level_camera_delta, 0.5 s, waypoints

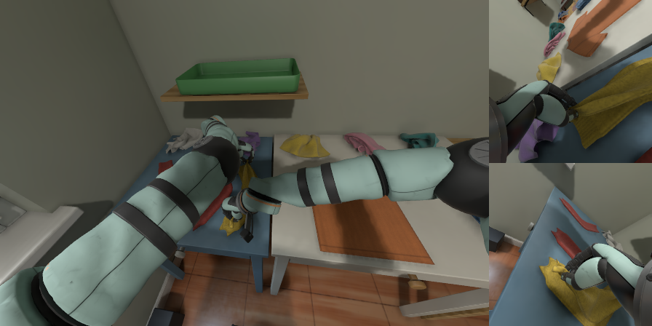R -67 463 248, 0 100 0, -83 0 55, 0, tips 14 36 102, 17 50 105, 4 48 105. L -28 463 500, 0 100 0, -96 0 -29, 0, tips 12 -38 102, 19 -49 105, 2 -48 105. Base. Head 17 29. Camera 1259, -5 68 73, 100 8 0

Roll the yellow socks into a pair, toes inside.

R490529503500500500499t502524487i500479491m500492496 L490530504t505476486i498519491m501510495 B500500500
